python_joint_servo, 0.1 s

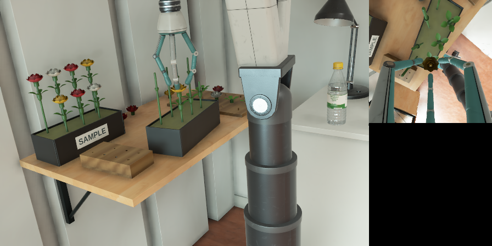R joints 100 54 -106 133 -92 80 84, 312 -152 202, 1 0 -100, -99 11 -1, 48, tips 0 -30 199, 26 15 200, -27 15 199. Torso joints 502. Base. Camera -235 845 498, 45 -82 -35, -89 -44 -10
arm.servo_j([1.740, 0.951, -1.847, 2.323, -1.605, 1.404, 1.471])
arm.gripper.move(0.048)
arm.move_thumb(0.000, -0.030, 0.199)
arm.move_index(0.026, 0.015, 0.200)
arm.move_middle(-0.027, 0.015, 0.199)
torso.move(0.502)
base.move(0.000, 0.000, 0.000)

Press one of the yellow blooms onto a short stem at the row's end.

arm.servo_j([1.753, 0.959, -1.833, 2.323, -1.578, 1.415, 1.461])
arm.gripper.move(0.026)
arm.move_thumb(0.000, -0.018, 0.199)
arm.move_index(0.015, 0.009, 0.200)
arm.move_middle(-0.017, 0.009, 0.199)
